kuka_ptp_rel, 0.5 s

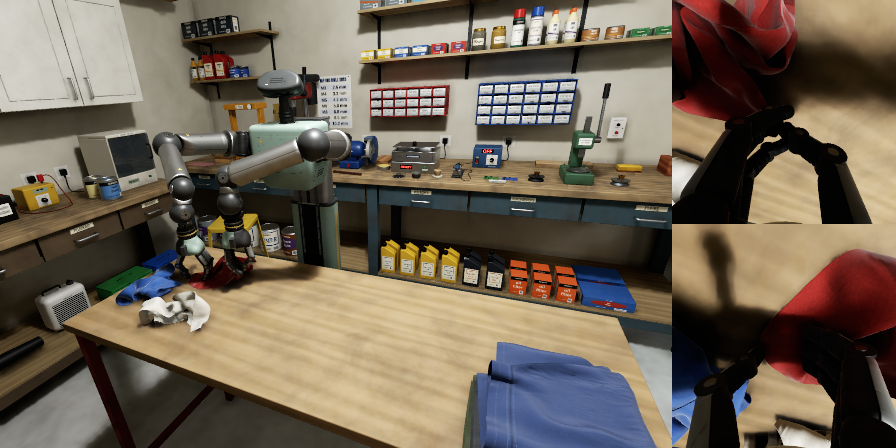R joints 101 16 -120 84 -64 13 41, 580 -102 862, 0 1 -100, -45 90 1, 43, tips 0 -31 145, 23 30 147, 0 30 147, -23 29 146. L joints 103 19 -112 92 -71 12 99, 545 82 903, -1 0 -100, -44 90 0, 0, tips 0 2 143, 23 2 144, 0 -14 149, -23 1 144. Torso joints 717. Base. Camera 1333 844 1463, -83 -42 -37, -43 90 -5

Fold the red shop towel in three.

R: PTP_REL {A1 -0.35, A2 0.38, A3 0.12, A4 -0.18, A5 0.47, A6 0.27, A7 -0.43}
R: GRIP(43.4)
L: PTP_REL {A1 0.02, A2 0.03, A3 0.01, A4 0.07, A5 0.00, A6 -0.02, A7 0.04}
